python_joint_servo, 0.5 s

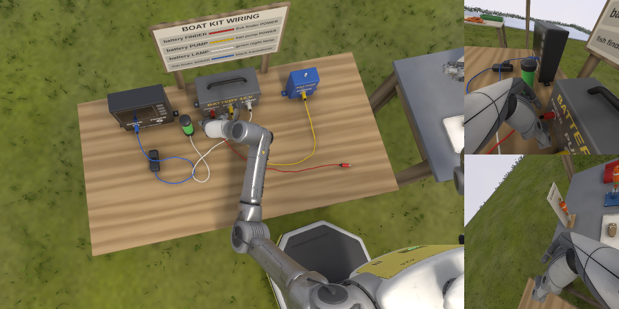R joints 20 31 12 135 22 -106 124, 598 -416 304, 80 45 -40, 22 -84 -50, 16, tips 16 28 122, 17 74 124, 7 47 80, -11 43 72. L joints 31 21 -23 83 -9 -83 127, 772 310 60, 62 -20 -76, -11 -98 17, 18, tips 16 -26 122, 17 -74 124, 7 -47 77, -11 -43 69. Torso joints 797. Base. Camera 304 405 1257, 25 -9 -97, -33 -94 0
right.servo_j([0.347, 0.545, 0.217, 2.357, 0.381, -1.843, 2.160])
right.gripper.move(0.016)
right.move_thumb(0.016, 0.028, 0.122)
right.move_index(0.017, 0.074, 0.124)
right.move_middle(0.007, 0.047, 0.080)
right.move_ring(-0.011, 0.043, 0.072)
left.servo_j([0.550, 0.362, -0.402, 1.456, -0.155, -1.453, 2.214])
left.gripper.move(0.018)
left.move_thumb(0.016, -0.026, 0.122)
left.move_index(0.017, -0.074, 0.124)
left.move_middle(0.007, -0.047, 0.077)
left.move_ring(-0.011, -0.043, 0.069)
torso.move(0.797)
base.move(0.000, 0.000, 0.000)

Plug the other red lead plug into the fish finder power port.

right.servo_j([0.349, 0.545, 0.216, 2.355, 0.381, -1.844, 2.161])
right.move_index(0.018, 0.074, 0.123)
right.move_middle(0.006, 0.047, 0.080)
right.move_ring(-0.011, 0.043, 0.071)
left.servo_j([0.334, 0.428, -0.464, 1.818, -0.147, -1.286, 2.100])
left.gripper.move(0.016)
left.move_thumb(0.016, -0.028, 0.123)
left.move_index(0.018, -0.073, 0.124)
left.move_middle(0.007, -0.047, 0.080)
left.move_ring(-0.011, -0.043, 0.071)
